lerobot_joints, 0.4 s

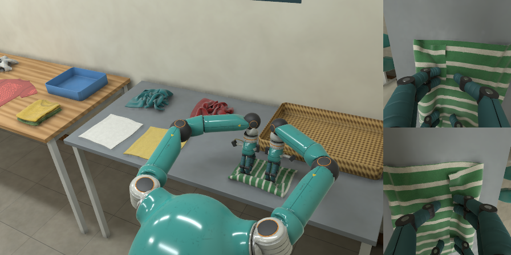R joints 124 45 -82 73 110 -94 -125, 557 -70 24, -20 2 -98, -98 -1 20, 23, tips 0 -21 145, 12 19 146, -12 20 146. L joints 126 41 -85 70 -69 93 57, 556 44 23, -21 0 -98, 98 1 -21, 23, tips 0 21 145, 12 -20 146, -12 -20 146. Torso joints 331. Base. Camera -627 -489 1153, 68 47 -56, 50 -86 -10
{"right_j1.pos": 123.9, "right_j2.pos": 44.9, "right_j3.pos": -82.4, "right_j4.pos": 73.4, "right_j5.pos": 109.6, "right_j6.pos": -94.0, "right_j7.pos": -125.1, "right_grip.pos": 18, "right_thumb_x.pos": 0.0, "right_thumb_y.pos": -20.7, "right_thumb_z.pos": 145.3, "right_index_x.pos": 11.5, "right_index_y.pos": 19.5, "right_index_z.pos": 146.2, "right_middle_x.pos": -11.5, "right_middle_y.pos": 19.7, "right_middle_z.pos": 146.4, "left_j1.pos": 126.1, "left_j2.pos": 40.7, "left_j3.pos": -85.0, "left_j4.pos": 70.4, "left_j5.pos": -68.8, "left_j6.pos": 93.1, "left_j7.pos": 57.2, "left_grip.pos": 19, "left_thumb_x.pos": 0.0, "left_thumb_y.pos": 20.8, "left_thumb_z.pos": 145.5, "left_index_x.pos": 11.5, "left_index_y.pos": -19.6, "left_index_z.pos": 146.3, "left_middle_x.pos": -11.5, "left_middle_y.pos": -19.7, "left_middle_z.pos": 146.4, "t1.pos": 331.2, "forward.pos": 0.0, "left.pos": 0.0, "turn_left.pos": 0.0}

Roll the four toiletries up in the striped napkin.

{"right_j1.pos": 124.9, "right_j2.pos": 45.9, "right_j3.pos": -82.1, "right_j4.pos": 74.8, "right_j5.pos": 108.7, "right_j6.pos": -94.1, "right_j7.pos": -124.3, "right_grip.pos": 22, "right_thumb_x.pos": 0.0, "right_thumb_y.pos": -22.7, "right_thumb_z.pos": 145.3, "right_index_x.pos": 11.5, "right_index_y.pos": 22.5, "right_index_z.pos": 146.2, "right_middle_x.pos": -11.5, "right_middle_y.pos": 21.7, "right_middle_z.pos": 146.4, "left_j1.pos": 127.0, "left_j2.pos": 41.9, "left_j3.pos": -84.8, "left_j4.pos": 72.0, "left_j5.pos": -69.5, "left_j6.pos": 92.9, "left_j7.pos": 58.0, "left_grip.pos": 22, "left_thumb_x.pos": 0.0, "left_thumb_y.pos": 22.8, "left_thumb_z.pos": 145.4, "left_index_x.pos": 11.5, "left_index_y.pos": -22.6, "left_index_z.pos": 146.3, "left_middle_x.pos": -11.5, "left_middle_y.pos": -21.7, "left_middle_z.pos": 146.4, "t1.pos": 331.3, "forward.pos": 0.0, "left.pos": 0.0, "turn_left.pos": 0.0}
